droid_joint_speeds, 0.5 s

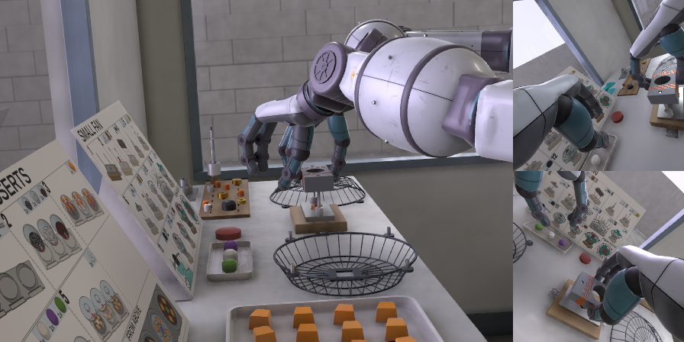R joints 129 47 -90 131 52 -84 81, 664 -77 110, 6 -2 -100, 99 8 6, 50, tips 21 24 153, 33 94 154, 8 94 155. L joints 116 59 -76 120 66 -43 26, 744 97 146, 25 -24 -94, -69 64 -35, 40, tips 22 -28 153, 30 -88 154, 6 -88 154. Torso joints 279. Base. Camera 707 1263 386, 5 -98 -20, -100 -4 -5

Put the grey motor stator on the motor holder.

[-0.08, 0.00, -0.07, 0.01, -0.14, 0.04, 0.04, 0.71, 0.000, 0.000, 0.000, 0.000, 0.000, 0.000, 0.000, 0.000, 0.000, 0.00, 0.00, 0.00, 0.00, 0.00, 0.00, 0.00, 0.67, 0.000, 0.000, 0.000, 0.000, 0.000, 0.000, 0.000, 0.000, 0.000, 0.001, 0.000, 0.000, 0.000]
